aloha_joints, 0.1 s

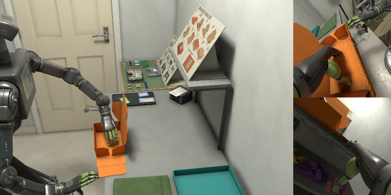R joints -8 32 -53 66 -119 -62 156, 350 -234 669, 81 8 -58, 57 7 82, 96, tips 15 -35 107, 21 129 108, 4 130 109, -12 130 105, -31 125 84. L joints 50 26 -77 80 78 -45 -36, 454 6 774, 2 -3 -100, -18 98 -3, 96, tips 15 12 123, 21 -101 126, 5 -101 124, -12 -105 122, -28 -103 103. Torso joints 461. Base. Camera 476 -1337 1850, 13 85 -52, 99 -16 -1
[0.875, 0.446, -1.348, 1.403, 1.353, -0.782, -0.636, 1.00, 0.015, 0.012, 0.123, 0.021, -0.101, 0.126, 0.005, -0.101, 0.124, -0.012, -0.105, 0.122, -0.028, -0.103, 0.103, -0.144, 0.559, -0.920, 1.152, -2.073, -1.088, 2.726, 1.00, 0.015, -0.035, 0.107, 0.021, 0.129, 0.108, 0.004, 0.130, 0.109, -0.012, 0.130, 0.105, -0.031, 0.125, 0.084, 0.461, 0.000, 0.000, 0.000]

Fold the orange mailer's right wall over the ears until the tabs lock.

[0.860, 0.434, -1.360, 1.364, 1.354, -0.782, -0.656, 1.00, 0.015, 0.010, 0.124, 0.021, -0.104, 0.125, 0.004, -0.104, 0.125, -0.012, -0.104, 0.122, -0.028, -0.103, 0.103, -0.145, 0.593, -0.895, 1.242, -2.022, -1.002, 2.668, 0.99, 0.015, -0.035, 0.107, 0.021, 0.129, 0.108, 0.004, 0.130, 0.109, -0.012, 0.130, 0.105, -0.030, 0.125, 0.084, 0.461, 0.000, 0.000, 0.000]
